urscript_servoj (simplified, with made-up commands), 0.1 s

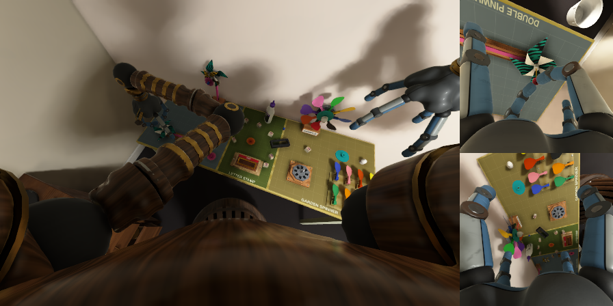R joints 106 95 -73 132 105 -99 -67, 377 -529 359, 0 1 -100, -8 100 1, 195, tips 0 -110 179, 110 0 179, 0 110 179, -110 0 179. L joints -43 69 92 111 -69 -96 -116, 614 349 99, 0 0 -100, -65 76 0, 9, tips 0 14 162, 128 0 172, 0 -14 162, -116 0 177. Torso joints 272. Camera 96 -6 763, 43 -2 -90, -5 -100 0
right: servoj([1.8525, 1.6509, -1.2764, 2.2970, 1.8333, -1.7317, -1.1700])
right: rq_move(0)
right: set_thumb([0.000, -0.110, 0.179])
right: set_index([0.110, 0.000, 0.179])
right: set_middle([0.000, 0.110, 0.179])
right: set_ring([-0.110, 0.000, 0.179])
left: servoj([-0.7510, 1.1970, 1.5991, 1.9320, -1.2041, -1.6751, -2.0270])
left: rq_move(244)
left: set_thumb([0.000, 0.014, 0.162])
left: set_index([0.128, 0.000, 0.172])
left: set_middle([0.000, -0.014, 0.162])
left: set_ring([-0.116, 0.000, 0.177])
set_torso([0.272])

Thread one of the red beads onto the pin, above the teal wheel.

left: servoj([-0.7529, 1.1841, 1.6119, 1.9238, -1.1872, -1.6650, -2.0207])
left: rq_move(255)
left: set_thumb([0.000, 0.009, 0.159])
left: set_index([0.130, 0.000, 0.171])
left: set_middle([0.000, -0.006, 0.156])
left: set_ring([-0.116, 0.000, 0.176])
